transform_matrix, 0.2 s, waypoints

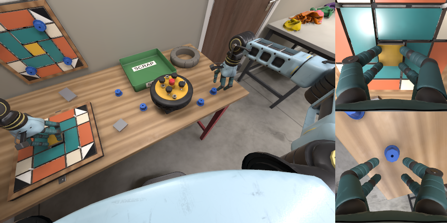R 508 -407 66, 0 0 -100, 99 -17 0, 42, tips 19 -29 131, 19 29 131, -19 29 131, -19 -29 131. L 413 410 49, 0 0 -100, -24 97 0, 32, tips 18 23 131, 19 -25 131, -19 -25 131, -19 23 131. Base. Head -14 57. Camera 121 -17 531, 52 -13 -84, -25 -97 0
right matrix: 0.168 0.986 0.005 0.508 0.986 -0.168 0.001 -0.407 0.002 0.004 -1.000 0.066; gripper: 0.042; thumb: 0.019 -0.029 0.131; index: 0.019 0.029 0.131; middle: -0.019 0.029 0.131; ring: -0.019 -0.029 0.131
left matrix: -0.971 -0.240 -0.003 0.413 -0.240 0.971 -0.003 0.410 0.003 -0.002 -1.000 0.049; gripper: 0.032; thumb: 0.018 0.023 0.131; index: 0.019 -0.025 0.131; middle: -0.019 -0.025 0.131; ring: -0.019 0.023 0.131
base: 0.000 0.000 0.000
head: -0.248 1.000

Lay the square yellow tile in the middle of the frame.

right thumb: 0.019 -0.030 0.131; ring: -0.019 -0.030 0.131
left matrix: -0.971 -0.241 -0.001 0.413 -0.241 0.971 -0.002 0.410 0.002 -0.001 -1.000 0.037; gripper: 0.017; thumb: 0.018 0.011 0.127; index: 0.019 -0.007 0.125; middle: -0.019 -0.006 0.125; ring: -0.019 0.007 0.125
head: -0.246 0.999
